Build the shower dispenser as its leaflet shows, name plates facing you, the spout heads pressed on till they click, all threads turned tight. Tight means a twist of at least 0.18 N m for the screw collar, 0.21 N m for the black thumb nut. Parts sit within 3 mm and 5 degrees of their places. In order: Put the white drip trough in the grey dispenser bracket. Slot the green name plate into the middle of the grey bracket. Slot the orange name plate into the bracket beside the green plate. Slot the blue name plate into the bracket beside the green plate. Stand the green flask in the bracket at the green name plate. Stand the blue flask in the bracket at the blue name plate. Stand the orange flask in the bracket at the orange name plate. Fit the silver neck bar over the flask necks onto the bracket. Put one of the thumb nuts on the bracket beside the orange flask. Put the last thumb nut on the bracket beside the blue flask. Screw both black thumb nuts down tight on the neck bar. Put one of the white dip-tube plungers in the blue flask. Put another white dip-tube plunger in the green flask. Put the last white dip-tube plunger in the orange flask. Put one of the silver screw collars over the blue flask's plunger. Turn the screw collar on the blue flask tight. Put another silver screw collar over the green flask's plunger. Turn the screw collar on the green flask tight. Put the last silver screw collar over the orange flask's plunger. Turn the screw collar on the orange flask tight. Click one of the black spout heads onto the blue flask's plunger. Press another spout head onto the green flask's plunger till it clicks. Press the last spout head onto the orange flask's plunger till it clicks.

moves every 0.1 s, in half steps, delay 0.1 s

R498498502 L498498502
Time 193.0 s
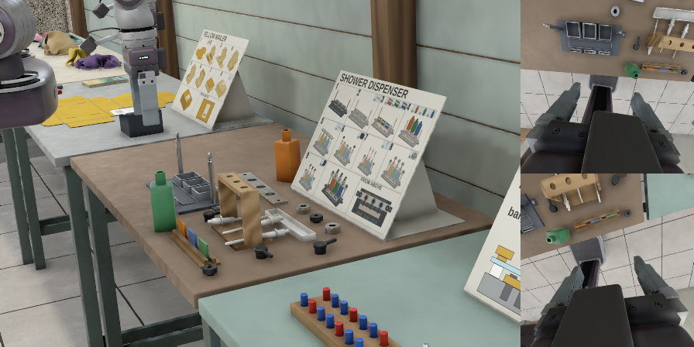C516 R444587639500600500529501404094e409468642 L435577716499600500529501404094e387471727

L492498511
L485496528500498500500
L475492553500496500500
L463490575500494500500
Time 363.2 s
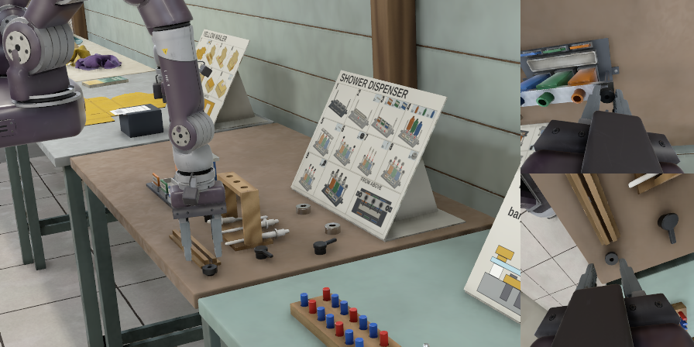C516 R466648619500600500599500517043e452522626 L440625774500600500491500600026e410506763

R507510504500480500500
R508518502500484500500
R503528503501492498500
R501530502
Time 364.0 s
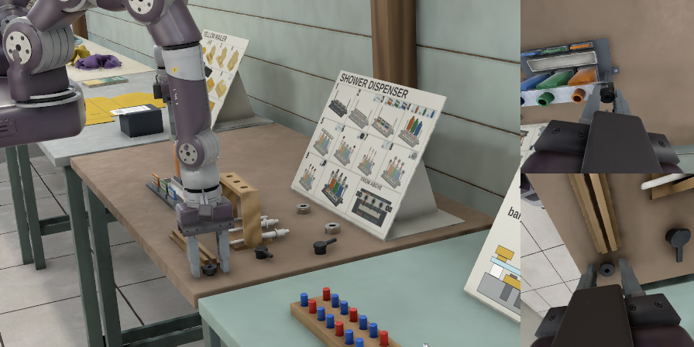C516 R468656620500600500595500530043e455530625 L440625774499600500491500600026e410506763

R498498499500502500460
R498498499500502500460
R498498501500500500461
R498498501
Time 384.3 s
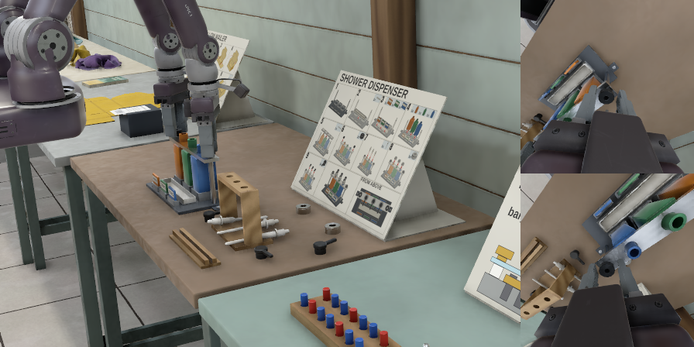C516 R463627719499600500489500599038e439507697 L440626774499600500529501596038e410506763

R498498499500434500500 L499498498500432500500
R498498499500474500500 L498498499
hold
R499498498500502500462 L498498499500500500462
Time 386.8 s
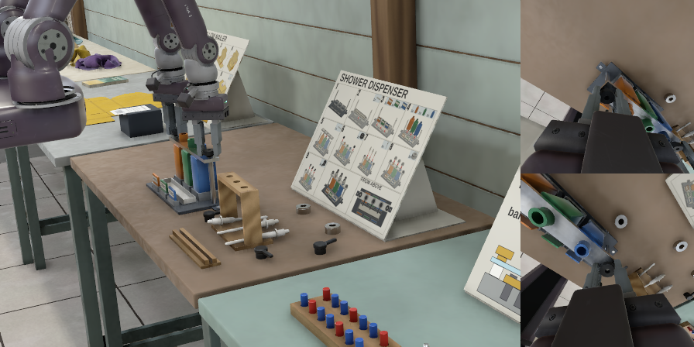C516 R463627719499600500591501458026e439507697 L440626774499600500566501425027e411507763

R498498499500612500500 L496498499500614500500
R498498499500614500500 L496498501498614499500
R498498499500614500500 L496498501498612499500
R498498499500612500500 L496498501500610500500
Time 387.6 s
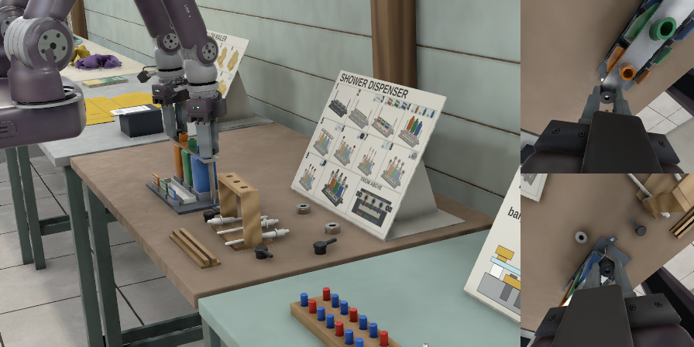C516 R463627719499600500448500414026e439507697 L440626773499600499419499442027e411507763

R498498499498612499500 L497498503500612500500
R498498501498614499500 L497498503500612500500
R498498501500612500500 L497498503500612500500
R498498501500612500500 L497498503500614500500
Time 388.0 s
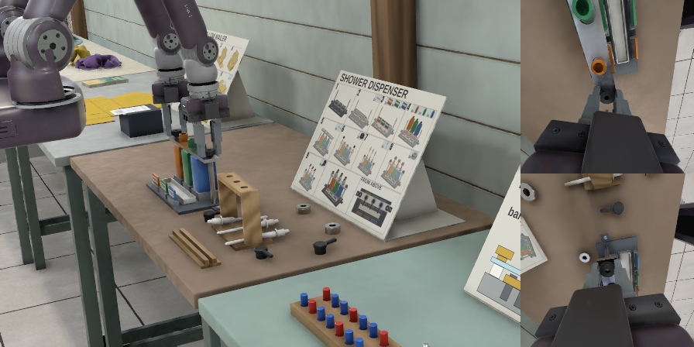C516 R463627719499600500404499471026e439507697 L440626773499600499401499510027e411507763

R498498501500612500500 L499498502500614500500
R498498501500606500512 L499498502501606498512
R498498501500568500500 L499498502501566498500
L498498501500524500500
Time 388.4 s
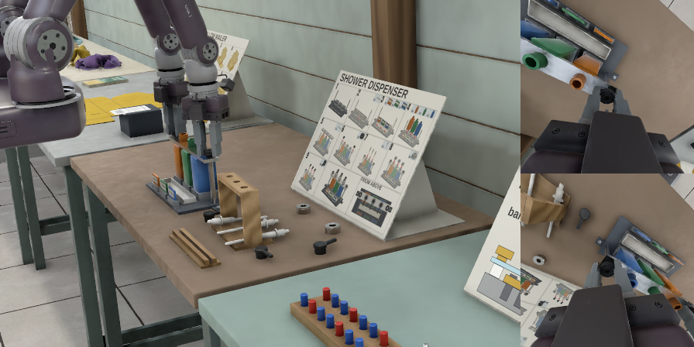C516 R463627719499600500416499555038e439507697 L440626774499600500445500583039e411507763

hold
R499498498500492500500 L499498498500492500500
R499498498500454500500 L499498498500452500500
R499498498500412500500 L498498499500412500500
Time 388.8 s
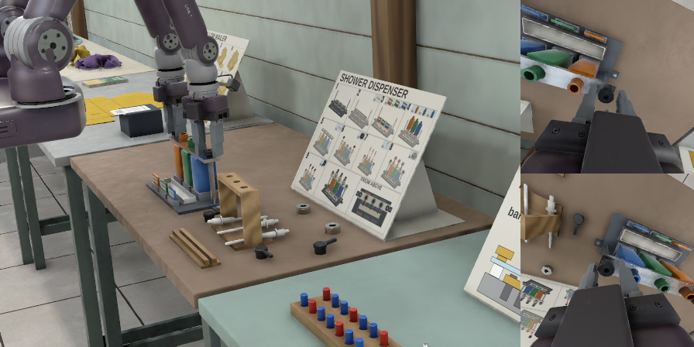C516 R463627719499600500418499557038e439507697 L440626774499600500447500585039e411507763

R499500498500392500500 L498498499500392500500
R498500499500388500500 L498500499502388501500
R498498499502386501500 L499498498502388501500
R499498498502388501500 L499498498500388500500
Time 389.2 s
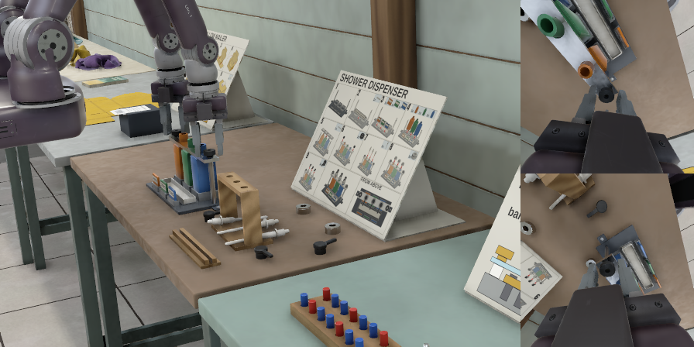C516 R463627719499600499401499488038e439508697 L440626774499600500404499528039e411507763

R499498498500388500500 L498498499500388500500
R498498499500388500500 L498498499500388500500
R498498499500388500500 L498498499500388500500
R499498498500388500500 L499498498500388500500
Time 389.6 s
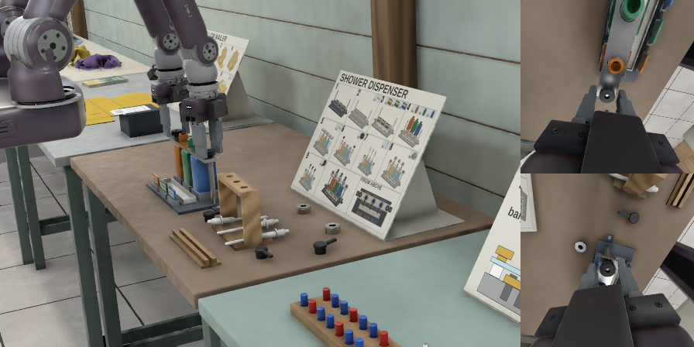C516 R463627719499600500451500413038e439507697 L440626774499600500421499439039e411506763

R498498499500388500500 L501498498502386501500
R498498499500388500500 L501498498502388501500
R501498498500386500500 L498498499500388500500
R501498498500388500500 L498500499500388500500
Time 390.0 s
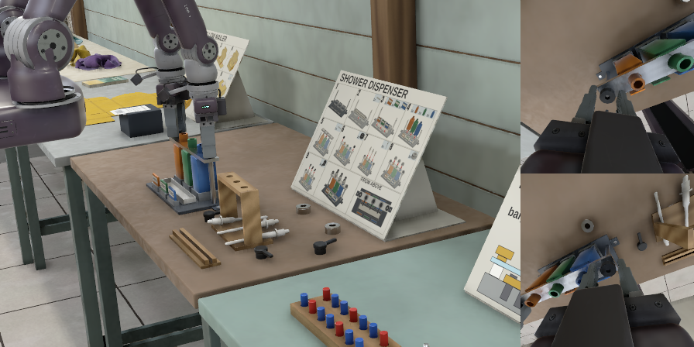C516 R463627719499600500523500403038e439507697 L440626774499600500482500402039e411506763

R498498499500388500500 L498500499500386500500
R498500499500388500500 L499498498500388500500
R498500499500388500500 L498498499500388500500
R499498498500386500500 L498498499500386500500
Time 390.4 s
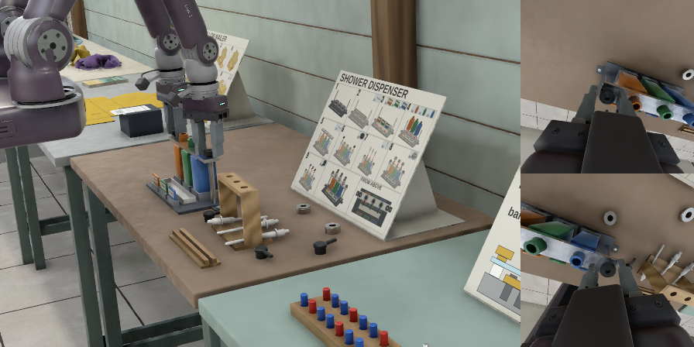C516 R463627719499600500592501461038e439508697 L440626774499600500569501427039e411507763

R499498498500388500500 L498498499500388500500
R498498499500388500500 L499498498501388498500
R498498499500388500500 L499498498501388498500
R498498499500388500500 L499498498500388500500
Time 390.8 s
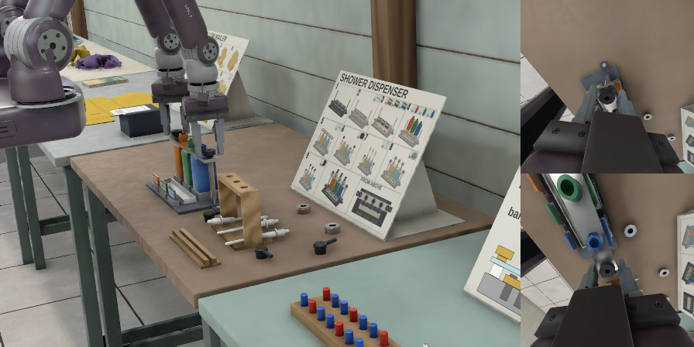C516 R463627719499600500595501532038e439508697 L440626774499600500600501492039e411507763

R499498498501388498500 L498498499500388500500
R499498498502388499500 L498498499502388501500
R498498499500388500500 L498498499502388501500
R498498499500388500500 L499498498500388500500
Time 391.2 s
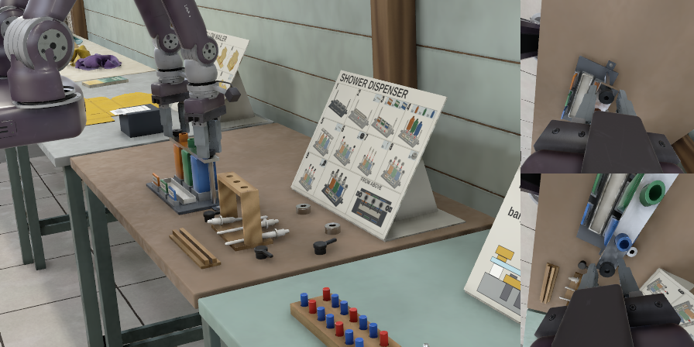C516 R463627719499600500531500595038e439507697 L440626774499600500566501575039e411506763

R498498499500386500500 L499498498500386500500
R499498498500394500500 L498498499500394500500
R499498498500434500500 L498498499500434500500
R498500499500476500500 L498498499500476500500
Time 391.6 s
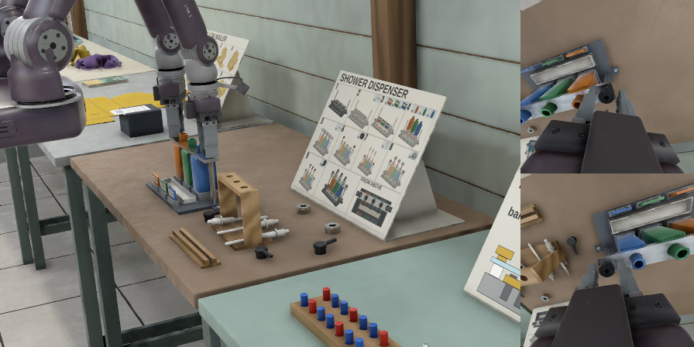C516 R463627719499600500455500589038e439507697 L440626774499600499494501600039e411506764

hold
R500498500502500501462 L499500498502502499462
hold
R499498498 L498498499500500500500
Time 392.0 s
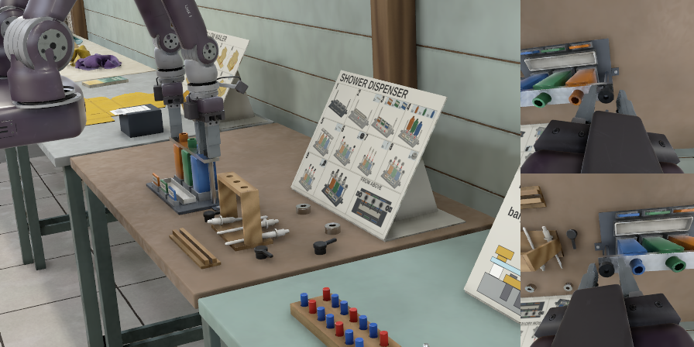C516 R463627719499600500451499587027e439508697 L440626773499600500490500599027e411506763

hold
hold
hold
R498498499500548500500 L499498502500546500500
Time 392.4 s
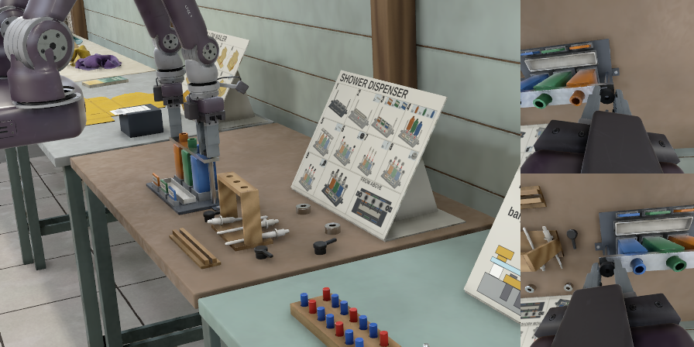C516 R463627719499600500451499587026e439508697 L440626773499600500489500599027e411507763

R498498499500594500500 L499498502500592500500
R498498499500612500500 L500498500500612500500
R498498499500610500500 L500498500500614500500
R498498501498612499500 L500498500498616499500
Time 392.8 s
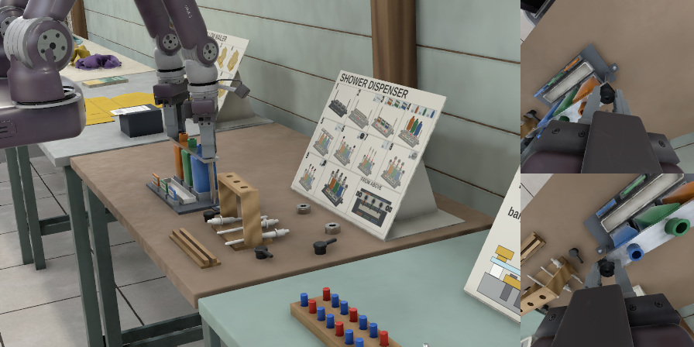C516 R463627719499600500523500597026e439508697 L440626774499600500560500580026e411506763

R498498501498612499500 L500498500498614499500
R498498501500614500500 L498498499500612500500
R498498501500614500500 L498498499500612500500
R498498501500614500500 L498498499500614500500
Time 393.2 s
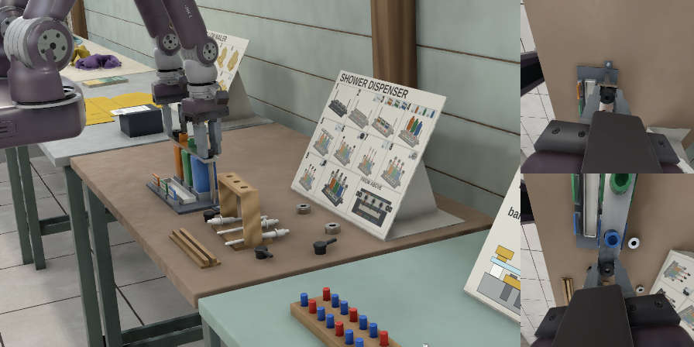C516 R463627719500600500582501557026e439508697 L440626774499600500598501520026e411507763

R498498501500612500500 L498498499499614502500
R498498501500612500500 L498498499499612502500
R498498501500612500500 L498498499500612500500
R498498501500614500500 L496498499500614500500
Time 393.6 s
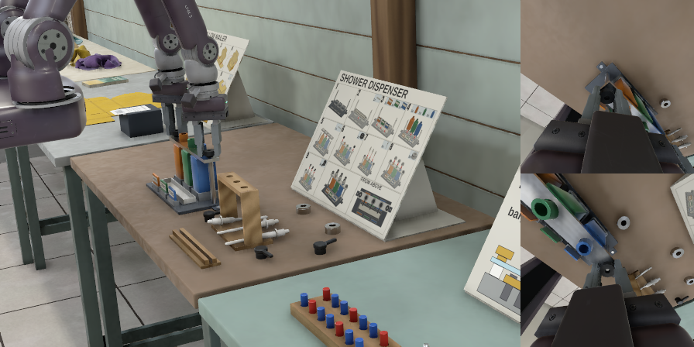C516 R463627719499600499594501467026e439508697 L440626774499600500574500432026e411507763

R498498501500612500500 L496498499500612500500
R499498502500612500500 L496498499500612500500
R499498502501614498500 L496498501499612502500
R499498502501614498500 L496498501499614502500
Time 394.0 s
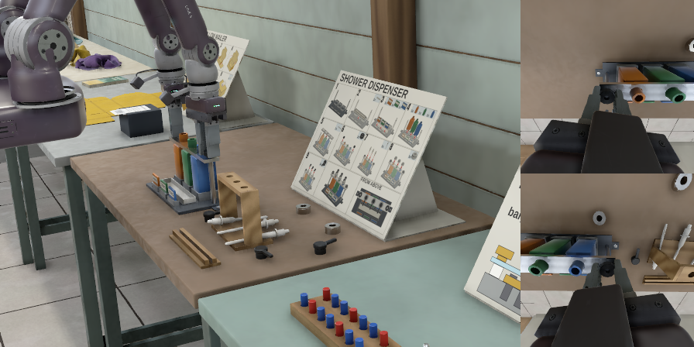C516 R463627719499600500539500408026e439508697 L440626773499600500499500400026e411507763

R500498500500612500500 L496498501500612500500
R500498500500612500500 L496498501500612500500
R500498500500614500500 L496498501500614500500
R500498500501612498500 L498498501500612500500
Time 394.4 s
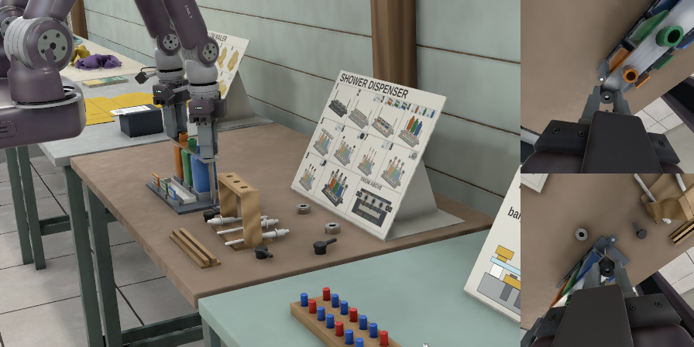C516 R463627719499600500457500409026e439508697 L440626773499600500425499434026e411507763

R498498499498612499500 L498498501500612500500
R498498499498612499500 L497498503500612500500
R498498499500612500500 L497498503500612500500
R498498499500612500500 L497498503500612500500
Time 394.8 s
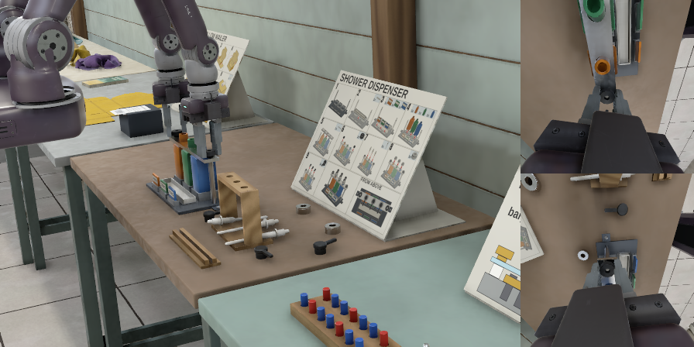C516 R463627719499600500405499470026e439508697 L440627773499600499401499510026e411507763

R498498499500614500500 L497498503500614500500
R498498499500612500500 L499498502500614500500
R498498499500606500511 L499498502500606500512
R498498499500568500500 L499498502501566498500
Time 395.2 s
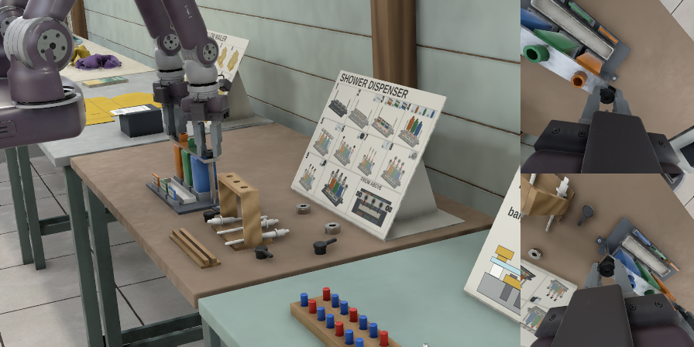C516 R463627719499600500409499541027e439508697 L440627773498600499433499574026e411507763

L498498501501524498500
hold
R498498499500492500500 L498498499500492500500
R498498499500456500500 L499498498500456500500
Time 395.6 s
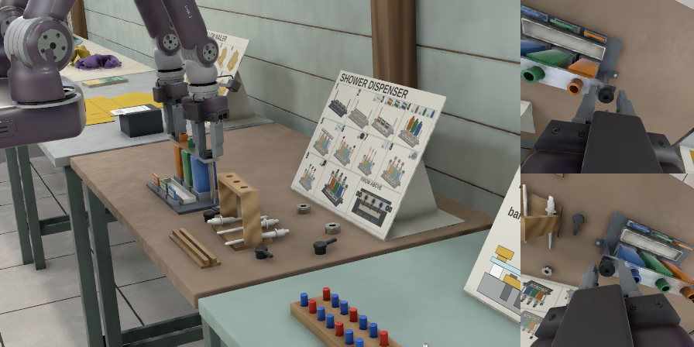C516 R463627719499600500418499557037e439508697 L440626774499600500447500585038e411507764

R498498499500418500500 L499498498500416500500
R499498498500398500500 L498498499500398500500
R499498498500394500500 L498498499500396500500
R498500499500394500500 L499498498502396501500
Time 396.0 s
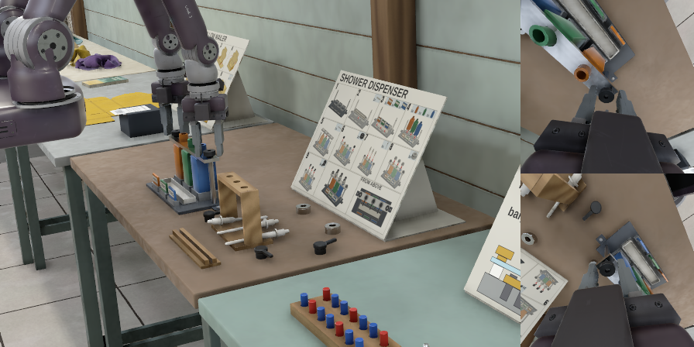C516 R463627719499600500400499502037e439508697 L440626774499600499409500541038e411507764

R498500499500394500500 L499498498501394502500
R498498499500396500500 L498500499500394500500
R498498499500396500500 L498500499500394500500
R499498498500394500500 L498498499500394500500
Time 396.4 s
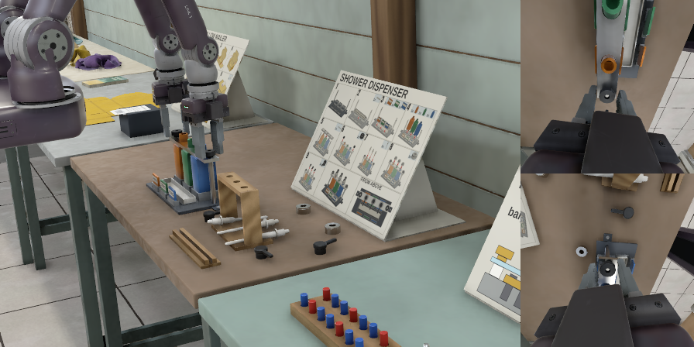C516 R463627719499600500435499424037e439508697 L440627774499600500410499456038e411507763

R499498498502394501500 L501498498500394500500
R499498498502394501500 L499498498500394500500
R498498499500394500500 L499498498500394500500
R498498499500394500500 L498498499500394500500
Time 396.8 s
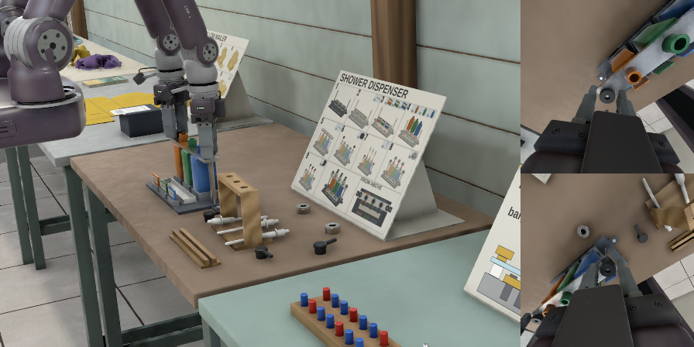C516 R463627719499600500508500400037e439508697 L440627774499600500468499405038e411507763

R498498499500394500500 L498498499500394500500
R499500498500394500500 L498498499500394500500
R501500498500394500500 L498498499500394500500
R501498498500394500500 L499498498500394500500
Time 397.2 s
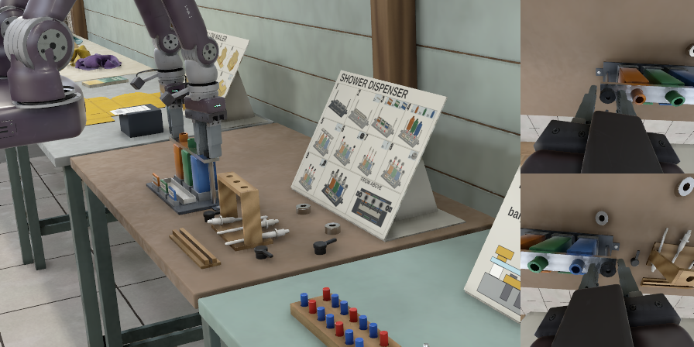C516 R463627719499600500576501435037e439508697 L440626774499600500544500410038e411507764

R498498499501394498500 L499498498500394500500
R498498499501394498500 L498498499500396500500
R498498499500396500500 L498498499500396500500
R498498499500394500500 L498498499500394500500
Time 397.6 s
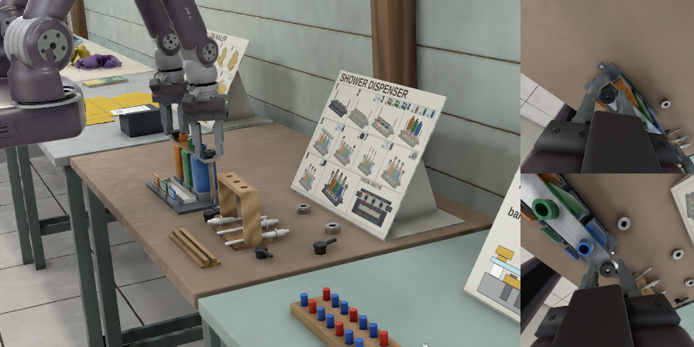C516 R463627719499600500600501498037e439508697 L440626774499600500591501458038e411507764

R499498498500394500500 L499498498500394500500
R499498498500394500500 L499498498500394500500
R498498499500402500500 L499498498502402501500
R498498499500438500500 L498500499502438501500
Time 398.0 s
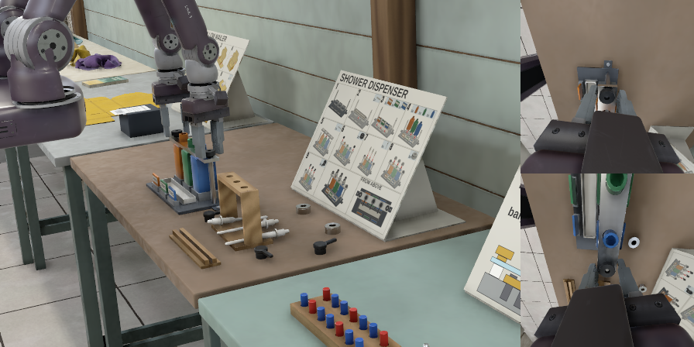C516 R463627719499600500572501569037e439508697 L440626774499600499594501535038e411506764

hold
hold
R498500499501500498462 L498498499500500500462
hold
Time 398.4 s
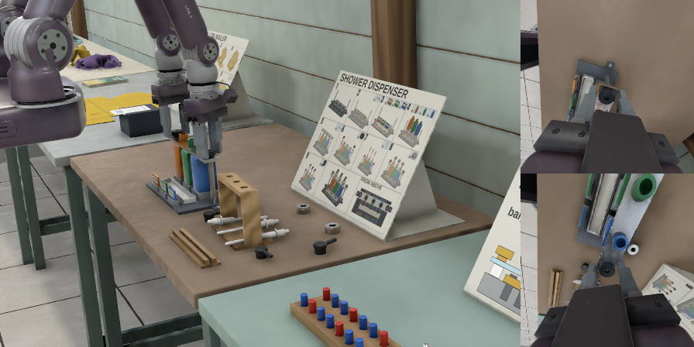C516 R463627719499600500558501581027e439508697 L440627774499600500586501551028e411507763

R500498500
hold
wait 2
R500498500500546500500 L499498498500544500500
R500498500500590500500 L499498498498588499500
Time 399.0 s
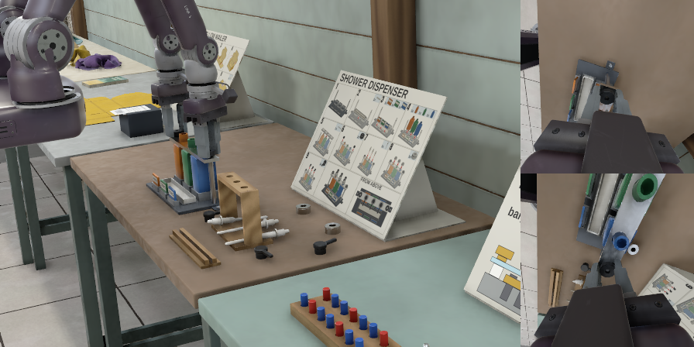C516 R463627719499600500568501573027e439508697 L440627774499600500591501541027e411507763

R500498500500606500500 L499498498498606499500
R500498500500608500500 L499498498500608500500
R498498499500608500500 L499498498500608500500
R498498499500608500500e505500504 L498498499500608500500
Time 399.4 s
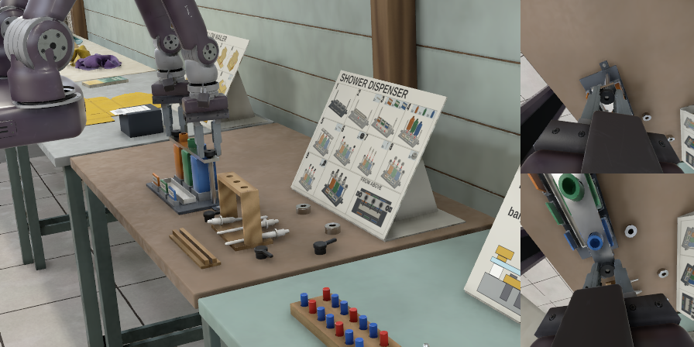C516 R463627719499600500600501504027e439508697 L440627774499600500593501463027e411507763

R498498499500608500500e507498504 L496498499498606499500e494504498
R498498499500606500500 L496498499498606499500
R498498499500606500500 L496498499500606500500
R498498499500608500500 L496498499500606500500
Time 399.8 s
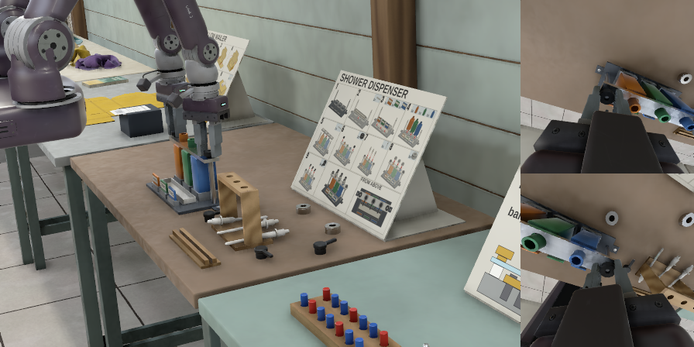C516 R463627719499600500573501431027e440507697 L440627774499600500539500408027e411507763

R498498499500608500500 L496498499500606500500
R498498499500606500500 L496498501500608500500
R498498499500608500500 L496498501500608500500
R498498499500608500500 L496498501500606500500
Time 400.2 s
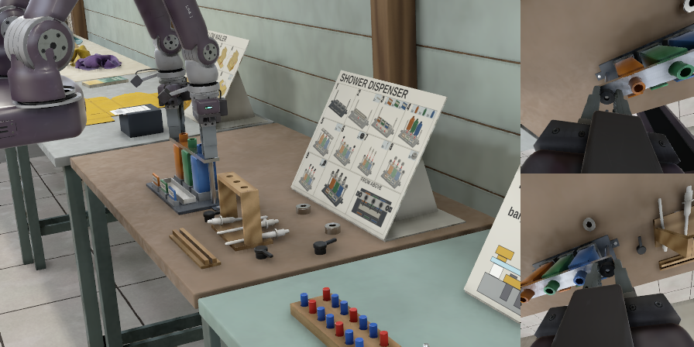C516 R463627719499600500502500400027e440507697 L440627773499600500463500407027e411507763

R498498501500608500500 L496498501500608500500
R498498501498608499500 L495498503499608502500
R498498501500608500500 L495498503499608502500
R498498501500602500500 L498498501500602500500
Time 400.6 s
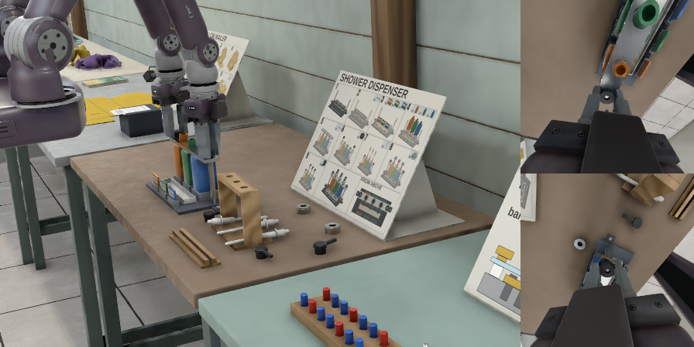C516 R463627719499600500431499428027e440508697 L440627774499600500408499461028e411507763

R498498501500566500500 L498498499500566500500
hold
L498498499500506500500
hold
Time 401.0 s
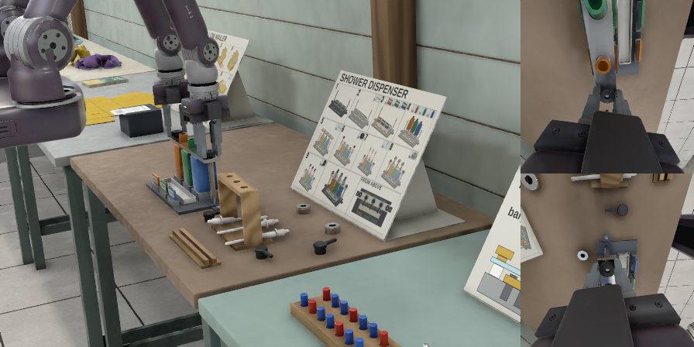C516 R463627719499600500413499450026e440508697 L440627774499600500401499489026e411507763

hold
R498498499501542498500 L498498499500542500500
R498498499501584498500 L498498499500584500500
R498498499500600500500 L498498499498600499500
R498498499500596500511 L497498497498596499511
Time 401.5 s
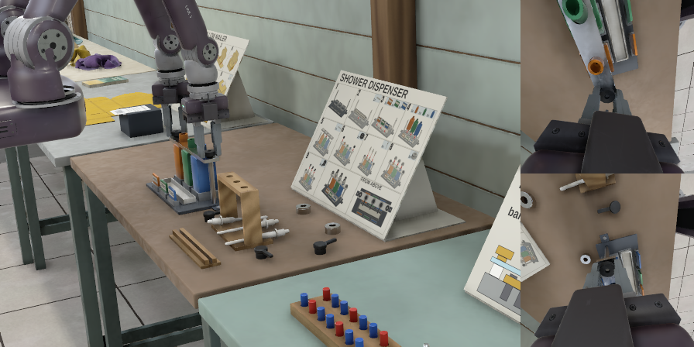C516 R463627719499600500403499477027e439508697 L440627774499600500401499517027e411507763

R498498499500560500500 L497498497500560500500
R498498499501522498500 L496498499500524500500
hold
R499500498500500500500
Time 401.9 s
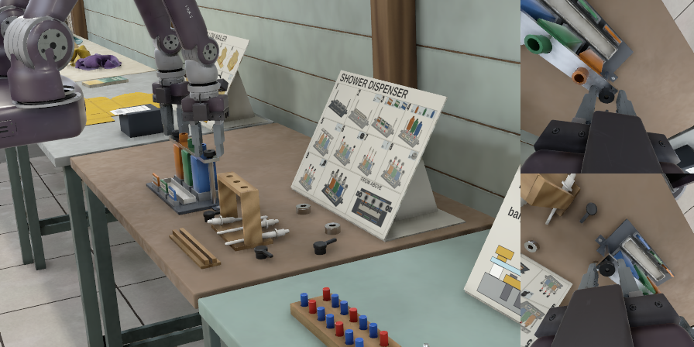C516 R463627719499600500402499522038e439508697 L440627774499600500419499559038e411507763

hold
L499498498
R498498499
hold
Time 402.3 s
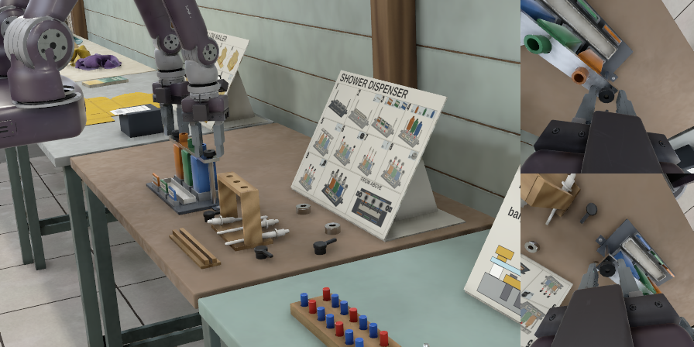C516 R463628719499600500402499522038e440508697 L440627774499600499419499559038e411507763

hold
hold
L501498498
hold
L499498498
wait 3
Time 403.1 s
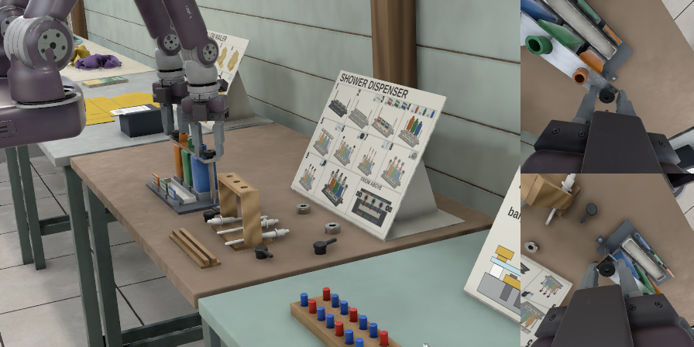C516 R463628719499600500402499522038e440508697 L440627774499600499419499559038e411507763

R498498499500464500500 L499498498500460500500
R499494498500432500500 L499496498502426501500
R499478496500448500500 L499478498502444501500
R499460487 L500458494500482500492
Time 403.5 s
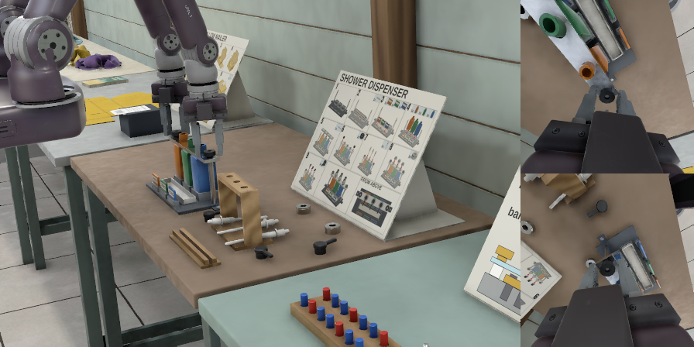C516 R463627719499600500400499492038e439507697 L440626773499600500405499530038e411507763

R502452457500502500500 L501438473500508500500
R506454425500508500500 L504430449500522500500
R511472399500512500500 L508454419500526500500
R514490390500512500500 L512488397500528500500
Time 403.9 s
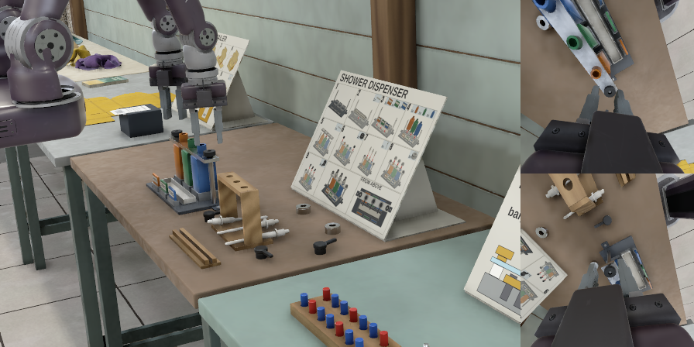C516 R464617706500600501400500494038e438498686 L441613764499600500408499538030e405497755

R514500383498512501500 L514510388498528501500
R513502385498512501500 L512518389498528501500
R511500385498510499500 L511520391498528499500
R509500384498510499500 L509520391498528499500
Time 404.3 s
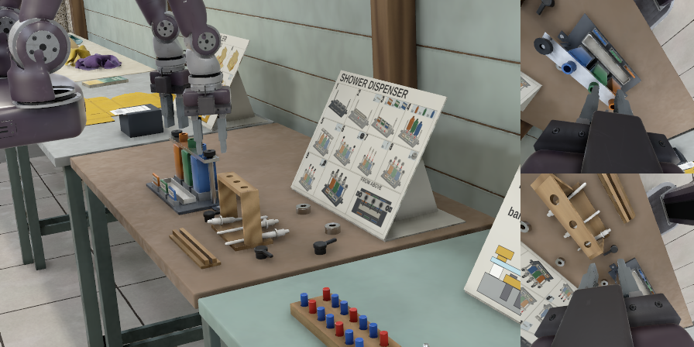C516 R468617682499600501400499502038e441496672 L444616741499600501417499556030e408499742

R509500384498512499500 L510520389498528499500
R511500385496512501500 L510520389496528499500
R511500385496510501500 L512520389496528499500
R511498387496510499500 L512520389498528499500
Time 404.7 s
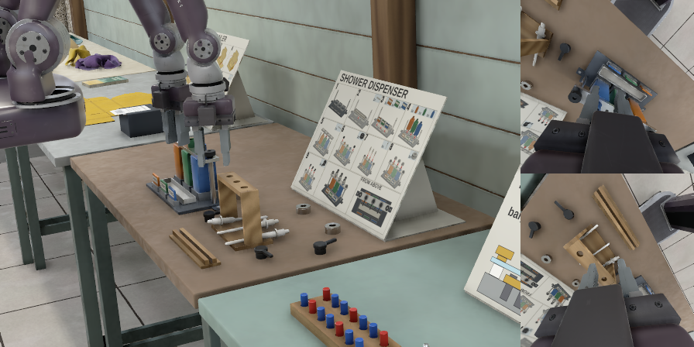C516 R471617657499600501400499509038e443496657 L447621717499600501430499571030e411505728

R511498391498512499500 L512520389498528499500
R508498403498510499500 L509520391496528499500
R506500427496508501500 L509520391496528499500
R503498453 L511520393498528499500
